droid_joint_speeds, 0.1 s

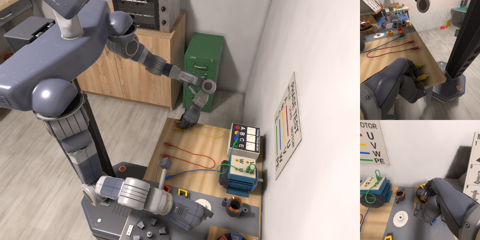R joints 43 20 -16 114 35 -86 16, 497 -280 1009, 28 47 -84, 93 -34 12, 9, tips 17 30 106, 18 64 108, 6 44 74, -10 41 66, -21 39 60. L joints 65 42 -85 77 86 -100 -66, 324 208 817, -50 0 -87, -1 100 0, 7, tips 18 -31 106, 18 -63 108, 6 -43 74, -10 -40 66, -21 -40 59. Torso joints 612. Base. Camera 498 -592 1743, -14 66 -74, 97 23 1

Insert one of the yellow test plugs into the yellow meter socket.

[0.00, 0.00, 0.00, 0.00, 0.00, 0.00, 0.00, 0.91, 0.000, 0.000, 0.000, 0.000, 0.000, 0.000, 0.000, 0.000, 0.000, 0.000, 0.000, 0.000, 0.000, 0.000, 0.000, 0.00, 0.00, 0.00, 0.00, 0.00, 0.00, 0.00, 0.93, 0.000, 0.000, 0.000, 0.000, 0.000, 0.000, 0.000, 0.000, 0.000, 0.000, 0.000, 0.000, 0.000, 0.000, 0.000, 0.000, 0.000, 0.000, 0.00]
